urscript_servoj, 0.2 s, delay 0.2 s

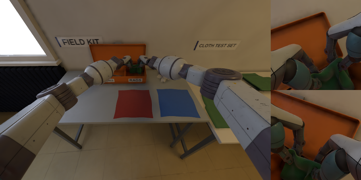R joints 99 21 -94 53 40 -13 61, 1064 -38 927, 40 31 -86, 86 19 47, 0, tips 22 50 151, 30 70 154, 6 70 153. L joints 88 20 -69 55 42 -22 37, 1060 45 926, 40 -29 -87, -87 17 -46, 0, tips 22 -49 154, 30 -69 155, 6 -66 155. Torso joints 482. Base. Head 0 45. Camera 196 0 1448, 71 0 -71, 0 -100 0
servoj([1.7263, 0.3668, -1.6405, 0.9263, 0.6929, -0.2320, 1.0565]) # right
rq_move(255) # right
set_thumb([0.022, 0.050, 0.151]) # right
set_index([0.030, 0.070, 0.154]) # right
set_middle([0.006, 0.070, 0.153]) # right
servoj([1.5364, 0.3569, -1.2031, 0.9544, 0.7358, -0.3921, 0.6430]) # left
rq_move(255) # left
set_thumb([0.022, -0.049, 0.154]) # left
set_index([0.030, -0.069, 0.155]) # left
set_middle([0.006, -0.066, 0.155]) # left
set_torso([0.482])
set_base([0.000, 0.000, 0.0000])
set_head([0.0012, 0.7864])

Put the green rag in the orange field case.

servoj([1.7605, 0.3698, -1.7213, 0.9435, 0.7431, -0.2377, 1.0877]) # right
set_thumb([0.024, 0.066, 0.145]) # right
set_index([0.029, 0.058, 0.149]) # right
set_middle([0.006, 0.065, 0.151]) # right
servoj([1.5381, 0.3642, -1.2141, 0.9675, 0.7724, -0.4225, 0.6351]) # left
set_thumb([0.023, -0.060, 0.150]) # left
set_index([0.030, -0.060, 0.152]) # left
set_middle([0.006, -0.063, 0.153]) # left
